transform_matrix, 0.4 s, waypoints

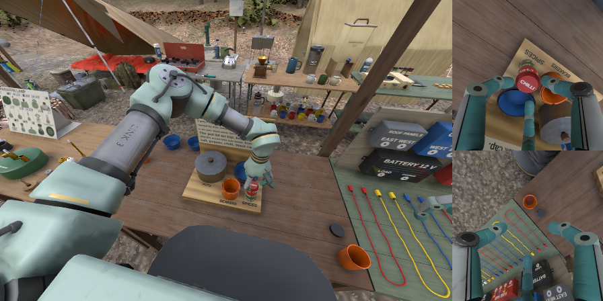R 313 -411 346, 0 0 -100, 94 34 0, 77, tips 0 -47 147, 41 24 146, -40 23 146. L 459 -18 147, 0 1 -100, -90 44 1, 52, tips 0 34 145, 27 -18 145, -32 -14 146. Base. Head 13 45. Camera 106 17 673, 69 15 -71, 22 -98 0
right matrix: -0.344 0.939 0.004 0.313 0.939 0.344 -0.001 -0.411 -0.002 0.004 -1.000 0.346; gripper: 0.077; thumb: 0.000 -0.047 0.147; index: 0.041 0.024 0.146; middle: -0.040 0.023 0.146
left matrix: -0.440 -0.898 -0.003 0.459 -0.898 0.440 0.006 -0.018 -0.005 0.005 -1.000 0.147; gripper: 0.052; thumb: 0.000 0.034 0.145; index: 0.027 -0.018 0.145; middle: -0.032 -0.014 0.146
base: 0.000 0.000 0.000
head: 0.219 0.787

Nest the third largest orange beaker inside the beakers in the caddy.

right matrix: -0.344 0.939 0.004 0.313 0.939 0.344 -0.002 -0.411 -0.003 0.003 -1.000 0.346; gripper: 0.078; index: 0.041 0.023 0.146
left matrix: -0.629 -0.778 -0.002 0.460 -0.778 0.629 0.009 -0.018 -0.005 0.007 -1.000 0.179; gripper: 0.057; thumb: 0.000 0.036 0.146; index: 0.032 -0.018 0.147; middle: -0.032 -0.017 0.146
head: 0.217 0.787
